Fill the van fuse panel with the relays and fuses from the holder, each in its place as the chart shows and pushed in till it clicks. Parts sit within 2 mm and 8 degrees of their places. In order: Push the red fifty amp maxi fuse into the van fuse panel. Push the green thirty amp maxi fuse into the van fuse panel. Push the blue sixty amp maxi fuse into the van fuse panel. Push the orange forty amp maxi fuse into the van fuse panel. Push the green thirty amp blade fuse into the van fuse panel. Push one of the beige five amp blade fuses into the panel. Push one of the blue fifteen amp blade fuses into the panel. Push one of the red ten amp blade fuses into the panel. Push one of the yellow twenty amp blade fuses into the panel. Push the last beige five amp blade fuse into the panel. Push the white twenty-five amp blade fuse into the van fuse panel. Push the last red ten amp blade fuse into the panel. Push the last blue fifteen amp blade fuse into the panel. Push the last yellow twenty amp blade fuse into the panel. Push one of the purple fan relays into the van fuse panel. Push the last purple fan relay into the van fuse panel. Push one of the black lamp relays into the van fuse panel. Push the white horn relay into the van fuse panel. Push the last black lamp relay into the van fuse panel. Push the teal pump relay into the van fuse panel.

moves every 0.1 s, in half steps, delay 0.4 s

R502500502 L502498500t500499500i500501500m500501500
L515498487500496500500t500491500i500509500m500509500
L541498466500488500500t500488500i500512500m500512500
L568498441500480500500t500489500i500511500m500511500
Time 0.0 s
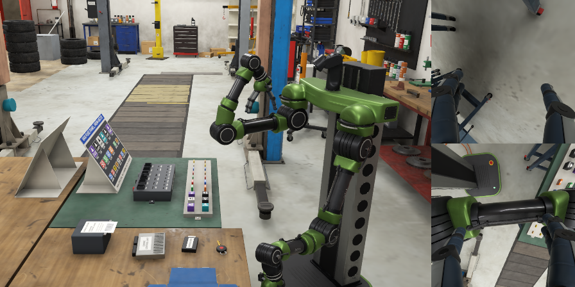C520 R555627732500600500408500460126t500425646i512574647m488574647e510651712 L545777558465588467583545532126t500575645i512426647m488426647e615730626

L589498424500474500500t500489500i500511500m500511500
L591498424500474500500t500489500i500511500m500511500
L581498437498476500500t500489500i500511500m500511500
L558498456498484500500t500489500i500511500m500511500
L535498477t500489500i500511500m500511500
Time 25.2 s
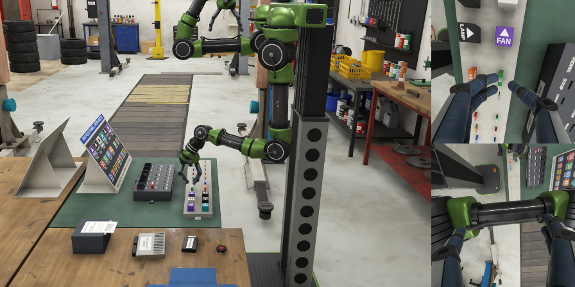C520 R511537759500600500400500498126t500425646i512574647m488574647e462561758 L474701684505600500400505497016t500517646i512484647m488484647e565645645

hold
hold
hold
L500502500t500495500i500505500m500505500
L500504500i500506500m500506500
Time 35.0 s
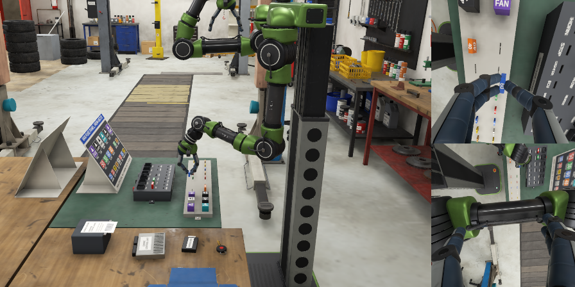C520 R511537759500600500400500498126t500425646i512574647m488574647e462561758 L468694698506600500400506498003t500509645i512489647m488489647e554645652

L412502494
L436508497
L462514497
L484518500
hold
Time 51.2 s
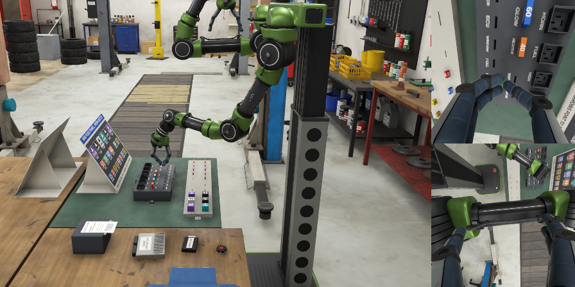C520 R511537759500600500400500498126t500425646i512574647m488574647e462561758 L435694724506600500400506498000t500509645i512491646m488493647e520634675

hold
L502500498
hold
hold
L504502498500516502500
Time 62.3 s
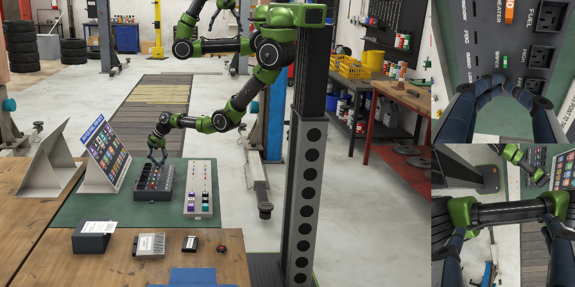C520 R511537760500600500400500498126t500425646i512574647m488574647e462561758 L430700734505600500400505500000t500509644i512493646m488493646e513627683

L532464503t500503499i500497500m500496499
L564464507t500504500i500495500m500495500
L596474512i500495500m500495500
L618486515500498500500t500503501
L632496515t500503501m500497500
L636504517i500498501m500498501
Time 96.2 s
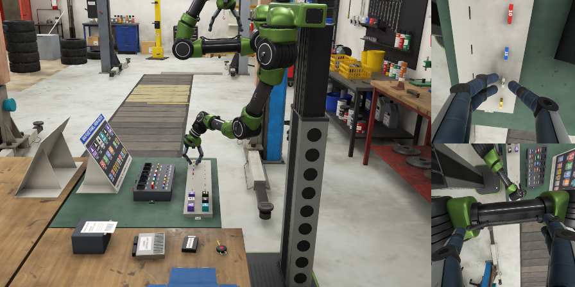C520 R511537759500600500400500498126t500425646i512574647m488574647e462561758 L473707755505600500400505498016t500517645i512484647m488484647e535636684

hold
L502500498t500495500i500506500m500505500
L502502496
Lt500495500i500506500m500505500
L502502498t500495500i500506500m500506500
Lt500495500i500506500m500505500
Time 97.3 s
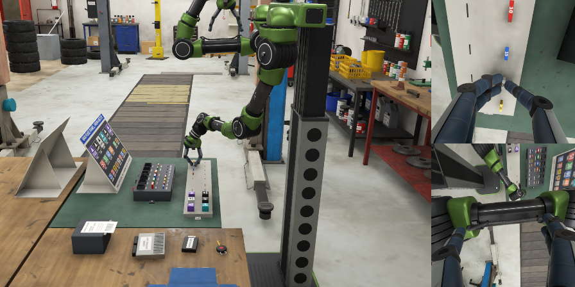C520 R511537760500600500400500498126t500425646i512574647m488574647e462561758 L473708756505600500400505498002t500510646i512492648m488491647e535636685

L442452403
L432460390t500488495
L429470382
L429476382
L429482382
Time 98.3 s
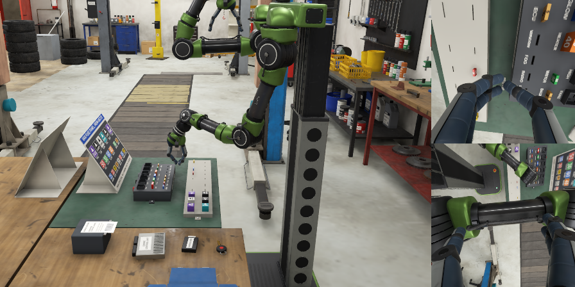C520 R511537759500600500400500498126t500425646i512574647m488574647e462561758 L454695725505600500400505498000t500509645i512493647m488492646e535640670

L483516470
L492518484
hold
L502506498
hold
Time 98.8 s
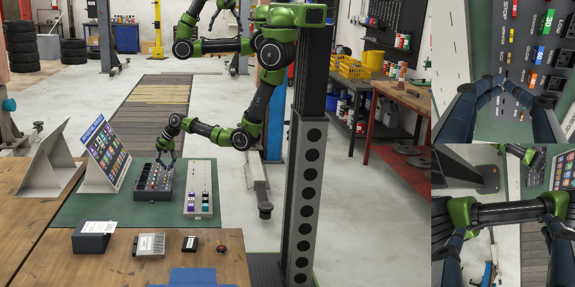C520 R511537759500600500400500498126t500425646i512574647m488574647e462561758 L443695709505600500400505498000t500509645i512493647m488492646e533641665

hold
L502500500
hold
L502502500
L502504500500498500500
L504508498
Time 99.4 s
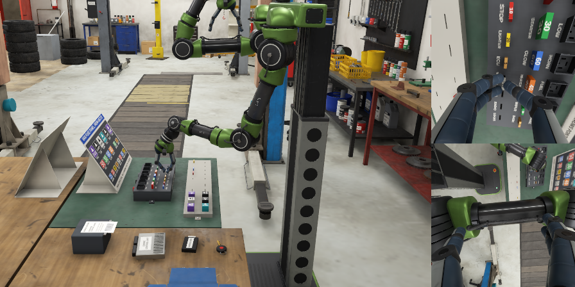C520 R511537759500600500400500498126t500425646i512574647m488574647e462561758 L443697708505600500400505498000t500509645i512493647m488492646e532641664

L502512498
L502512498500498500500
hold
hold
hold
hold
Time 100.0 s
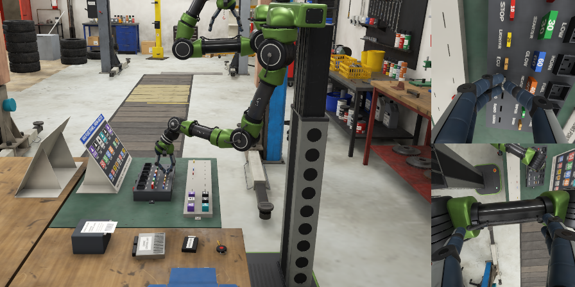C520 R511537759500600500400500498126t500425646i512574647m488574647e462561758 L443699708505600500400505497000t500509645i512493647m488492646e532641664

L504508500t500483492i500515493m500514494
L504516500t500480489i500518491m500517492
L506522500t500479489
L506528498
L506528498
L506524498
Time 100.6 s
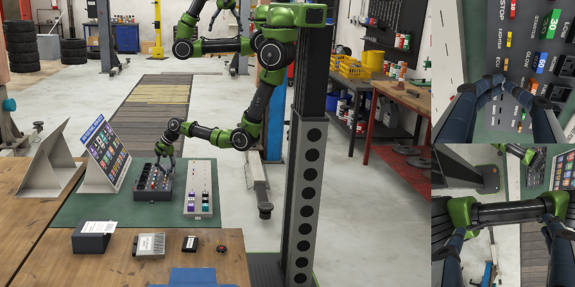C520 R511537759500600500400500498126t500425646i512574647m488574647e462561758 L443700708505600500400505497000t500509645i512493646m488492646e532641664

L506516498
L506508498
L504500498
L504494498
hold
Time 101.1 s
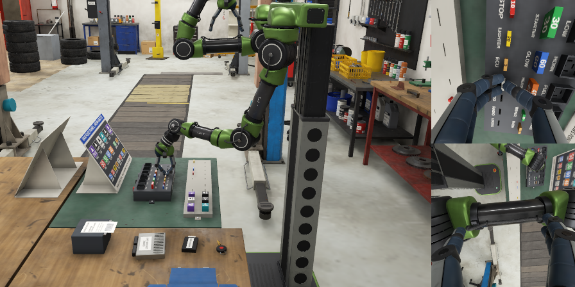C520 R511537759500600500400500498126t500425646i512574647m488574647e462561758 L442701708504600500400504497000t500508644i512493646m488492646e532640665

hold
hold
Lt500484492i500514494m500513494
Lt500494497i500505498m500504498
L504486500t500501500i500499500m500499500
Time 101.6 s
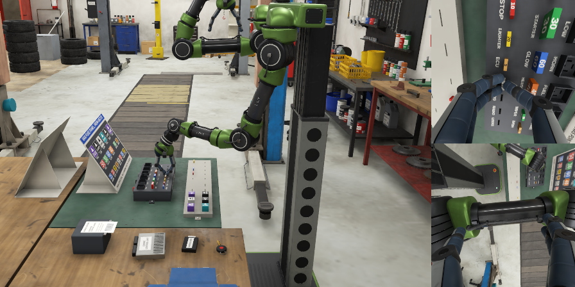C520 R510537759500600500400500498126t500425646i512574647m488574647e462561758 L442700708505600500400505497000t500508644i512493646m488492646e532641664

L508474502t500502500i500498500m500498500
L528462517t500502500i500496500m500496500
L553462535t500503500i500495500m500495500
L583476556t500505500i500493500m500494500
L601494568500502500500m500495500
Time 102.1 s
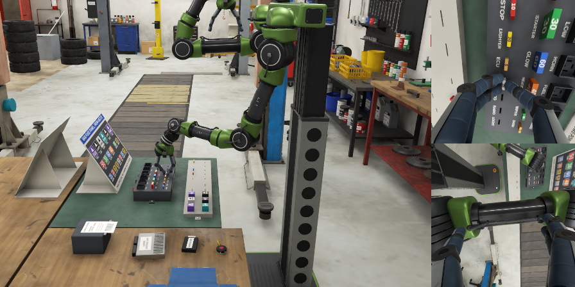C520 R511537759500600500400500498126t500425646i512574647m488574647e462561758 L443700708505600500400505497002t500511645i512492647m488492646e532641664

L610512574t500503500
L608524574
L597534566
L579542554
L553544535
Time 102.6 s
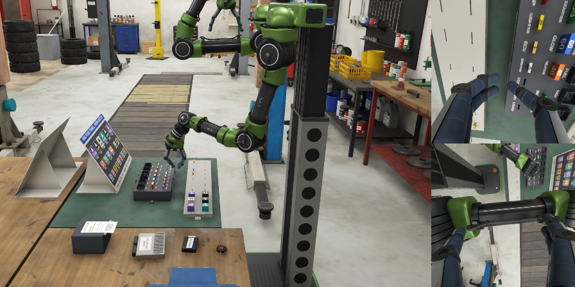C520 R511537759500600500400500498126t500425646i512574647m488574647e462561758 L456695717505600500400505497013t500515645i512485646m488485646e538642664

L532542521
L516536508
L508530502
L504518500
hold
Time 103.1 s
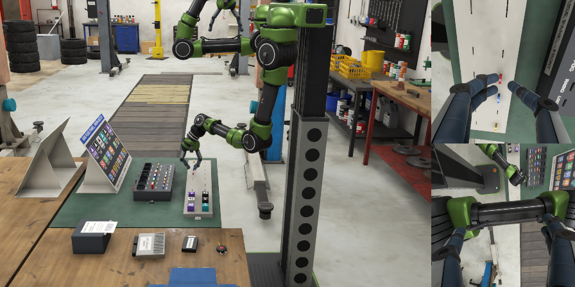C520 R511537759500600500400500498126t500425646i512574647m488574647e462561758 L473702729505600500400505497015t500516645i512484646m488484646e545643664

hold
hold
L500502498t500497500i500504500m500503500
L500506498i500505500m500504500
Lt500496500m500504500
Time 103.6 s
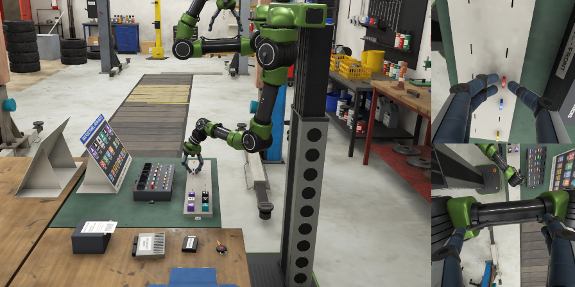C520 R511537759500600500400500498126t500425646i512574647m488574647e462561758 L474707730505600500400505497015t500516645i512484646m488484646e545643665

Lt500496500i500505500m500504500
Li500505500m500504500
L502496498t500496500i500505500m500504500
L498478498t500496501i500505500m500505500
L488458494t500501500i500500499m500502500
L460440483t500496498i500504498m500503498
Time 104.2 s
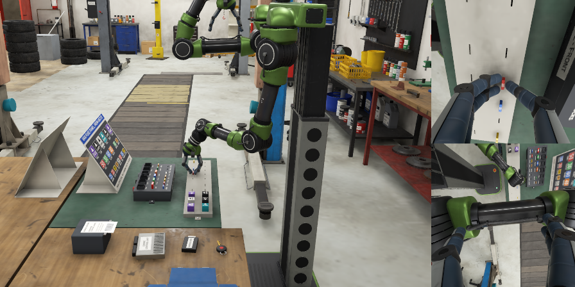C520 R511537759500600500400500498126t500425646i512574647m488574647e462561758 L474708730505600500400505497006t500512645i512490647m488489646e545643665

L429434468t500491495i500507496m500506497
L399442458t500487494i500510496m500508496
L385454451
L387470451500502500500i500510496m500509496
L401484456t500490495
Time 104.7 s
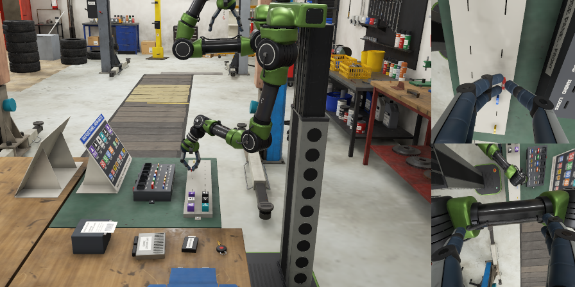C520 R511537759500600500400500498126t500425646i512574647m488574647e462561758 L470702728505600500400505498002t500511645i512492646m488491646e544643665

L423496466
L445506475
L468514485
L486518492
L496514496
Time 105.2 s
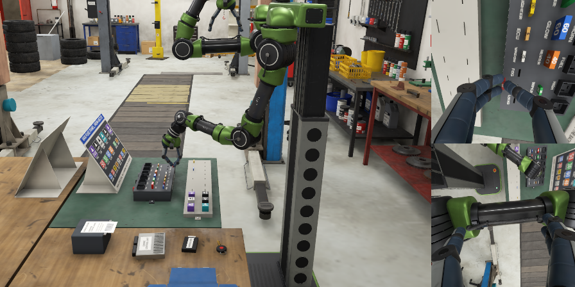C520 R511537759500600500400500498126t500425646i512574647m488574647e462561758 L448694719506600500400506498000t500509644i512493646m488492646e533640668

hold
L502502498
hold
hold
hold
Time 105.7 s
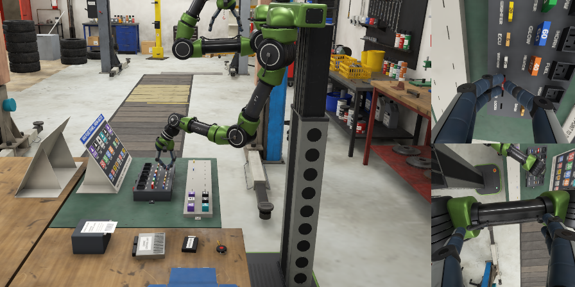C520 R511537759500600500400500498126t500425646i512574647m488574647e462561758 L442697717506600500400506498000t500509644i512493646m488492646e529639669

L502502500500494500500
L502506500500492500500
L502510500500492500500
L502512498
hold
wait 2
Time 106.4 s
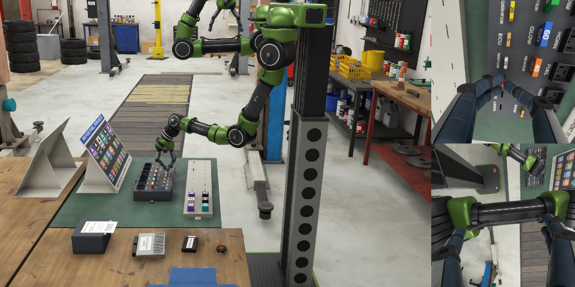C520 R511537759500600500400500498126t500425646i512574647m488574647e462561758 L442698717505600500400505496000t500509644i512493646m488492646e529639669

hold
L504508498t500484492i500515493m500513494
L504516498t500481490i500517492m500516493
L504524498i500517491m500516492
L504526498t500481490
L506526498
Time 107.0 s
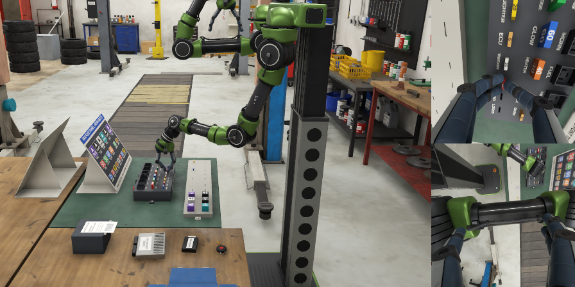C520 R511537759500600500400500498126t500425646i512574647m488574647e462561758 L442700717506600500400506494000t500509644i512493646m488492646e529639669

hold
L504514498
L504506498
L504498498
L504494498
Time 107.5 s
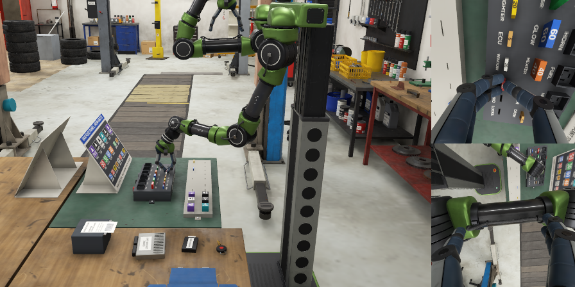C520 R512537759500600500400500498126t500425646i512574647m488574647e462561758 L442701717505600500400505494000t500508643i512493645m488492645e528638669

L504492498
hold
hold
hold
L502496500t500490496i500509497m500508497
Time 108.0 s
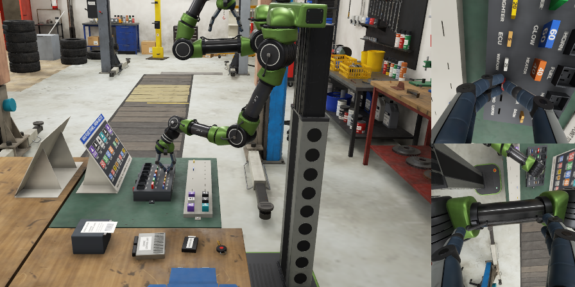C520 R511537759500600500400500498126t500425646i512574647m488574647e462561758 L442701717505600500400505494000t500508643i512493645m488492645e528639669

Lt500499500i500499500m500499500
L502484500t500501500i500498500m500498500
L506472502t500502499i500497499m500497499
L528462521t500503499i500497499m500497499
L555464541500502500500t500504500i500494500m500496500
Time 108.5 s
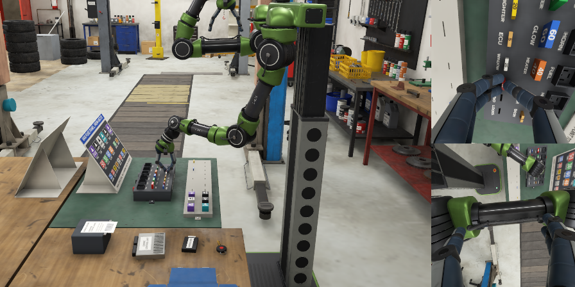C520 R511537759500600500400500498126t500425646i512574647m488574647e462561758 L442700717506600500400506494000t500509644i512493646m488492646e529639669

L583478566t500504501m500496501
L600494580500504500500t500504501i500496501m500496501
L608512586t500503501i500497501m500497501
L608524586500504500500
L596534578
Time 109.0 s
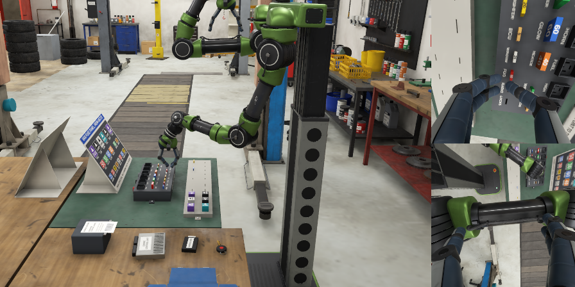C520 R511537759500600500400500498126t500425646i512574647m488574647e462561758 L447695721505600500400505495008t500513644i512488646m488488645e530639669

L581540564
L557544543500502498500
L535544525
L518538510
L506530504502500500500
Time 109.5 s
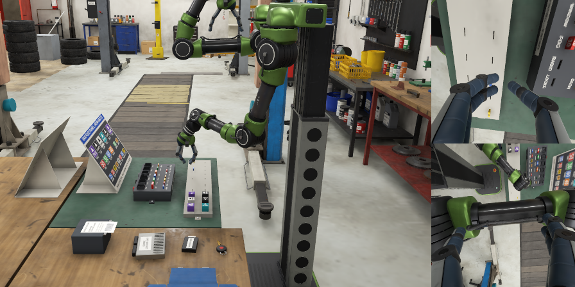C520 R511537760500600500400500498126t500425646i512574647m488574647e462561758 L468698738505600500400505497015t500516645i512484647m488485646e538641672

L502518500
hold
hold
hold
L502502498t500497500i500504500m500503500
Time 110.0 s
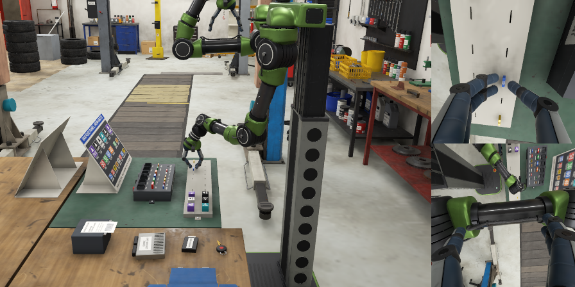C520 R511537759500600500400500498126t500425646i512574647m488574647e462561758 L473707743506600500400506498015t500516645i512484647m488484646e539640674

L502504498i500505500m500504500
Lt500496500
L502502498t500496500i500505500m500504500
Li500505500m500504500
L502496498t500496500i500505500m500504500
L498478496t500496500i500505500m500504500
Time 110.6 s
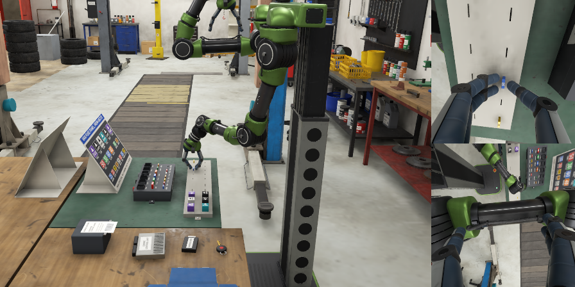C520 R511537759500600500400500498126t500425646i512574647m488574647e462561758 L473708743506600500400506498011t500515645i512487647m488486646e539640674

L488456492t500501500i500501500m500500501
L459440475t500496498i500504498m500503498
L429436458t500491495i500507496m500507496
L401444444t500487494i500509495m500510495
L387454437
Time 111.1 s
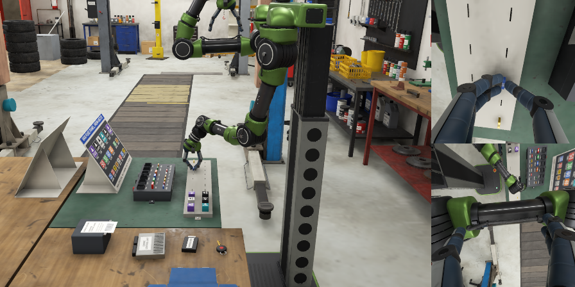C520 R511537759500600500400500498126t500425646i512574647m488574647e462561758 L473707743506600500400506498002t500511646i512492647m488491647e539640674

L389470440t500489495m500508497
L401482444i500509496
L423496454
L443504467m500509496
L468516479
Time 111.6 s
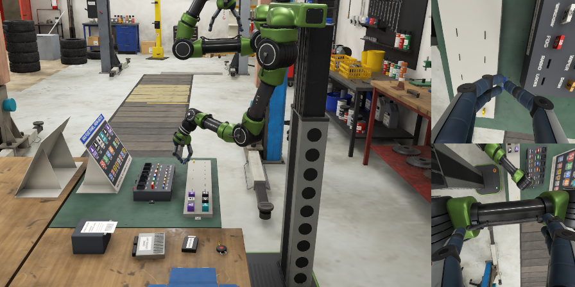C520 R511537759500600500400500498126t500425646i512574647m488574647e462561758 L459696735506600500400506498000t500509644i512493646m488492646e534639673

L484518490
L496514496
L500508498500500502500
hold
hold
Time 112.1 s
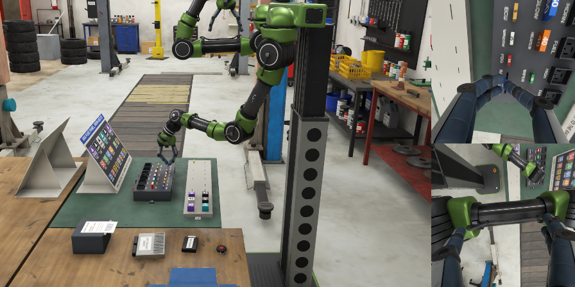C520 R511537759500600500400500498126t500425646i512574647m488574647e462561758 L443695726506600500400506498000t500509644i512493646m488492646e526637674

hold
hold
L502502500500488500500
L502506500500478500500
L502510500500478500500
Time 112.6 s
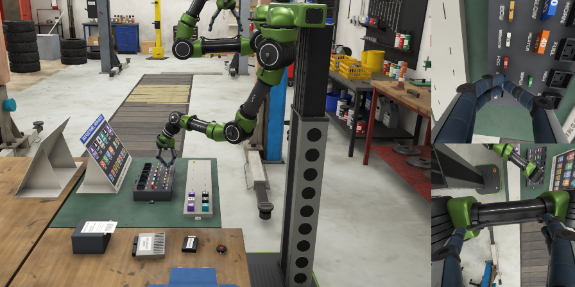C520 R511537759500600500400500498126t500425646i512574647m488574647e462561758 L442698726505600500400505498000t500509644i512493646m488492646e526637674

L502512498
hold
hold
hold
hold
L504508498t500484492i500513494m500514494
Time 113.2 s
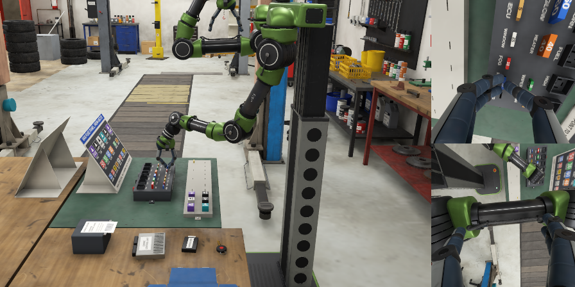C520 R511537759500600500400500498126t500425646i512574647m488574647e462561758 L442699726505600501401505487000t500509644i512493646m488492646e525636675

L504516498t500481490i500516492m500516492
L504524498
L506526498t500481490m500516492
L506526498
hold
L506514498
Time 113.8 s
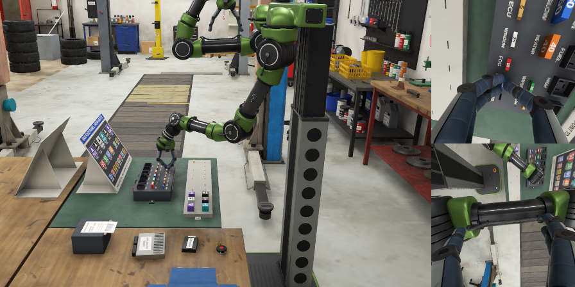C520 R511537759500600500400500498126t500425646i512574647m488574647e462561758 L442700726505600501401505487000t500509644i512493646m488492646e525636675

L504506498
L504498498
L504494498
L504492498
L504494498
